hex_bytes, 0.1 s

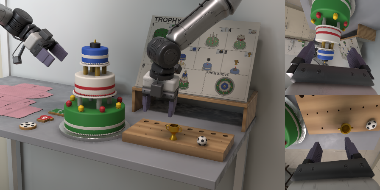R 61 334 1079, -1 98 18, 94 7 -33, 66. L -285 234 1286, 75 64 -17, 22 0 98, 94. Base. Camera 465, 1 26 96, 100 -4 0

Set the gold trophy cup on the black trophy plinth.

85A88D86D7BF77E8394D3800800800800800800000800800800
